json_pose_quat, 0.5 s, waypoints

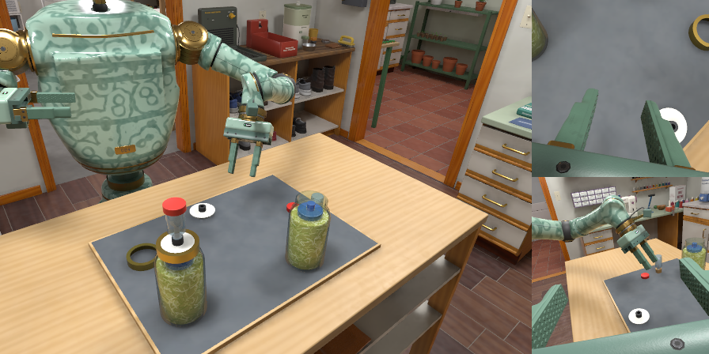R 399 -122 1179, 11 99 -7, 99 -10 10, 110. L 519 227 1013, 45 -36 -82, -64 -77 -1, 44. Base. Camera 1274 -95 1482, -77 39 -51, 43 90 4
{"right": {"position": [0.399, -0.122, 1.179], "rotation": [0.431, -0.520, -0.514, -0.529], "gripper": 0.110}, "left": {"position": [0.519, 0.227, 1.013], "rotation": [0.099, 0.896, -0.325, 0.285], "gripper": 0.044}, "base": [0.000, 0.000, 0.000]}

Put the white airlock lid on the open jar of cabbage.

{"right": {"position": [0.399, -0.121, 1.179]}, "left": {"position": [0.425, 0.166, 0.924], "rotation": [0.154, 0.845, -0.398, 0.322]}}
